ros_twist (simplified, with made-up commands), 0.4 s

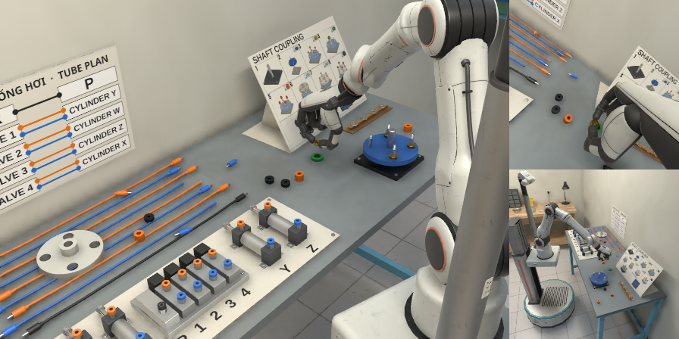R 661 -123 94, 0 1 -100, 97 22 1, 5, tips 25 48 155, 25 84 156, 9 64 89, -15 61 79, -31 59 72. Base. Camera -376 625 880, 73 -39 -56, -50 -87 -4

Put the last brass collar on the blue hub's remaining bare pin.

twist: {linear: {x: -0.048, y: -0.225, z: 0.004}, angular: {x: 0.00, y: -0.02, z: -0.23}}
gripper: {position: 0.000}
thumb: {thumb_x: 0.000, thumb_y: 0.000, thumb_z: 0.000}
index: {index_x: 0.000, index_y: 0.000, index_z: 0.000}
middle: {middle_x: 0.000, middle_y: 0.000, middle_z: 0.000}
ring: {ring_x: 0.000, ring_y: 0.000, ring_z: 0.000}
little: {little_x: 0.000, little_y: 0.000, little_z: 0.000}
cmd_vel: {linear: {x: 0.000, y: 0.000}, angular: {z: 0.000}}
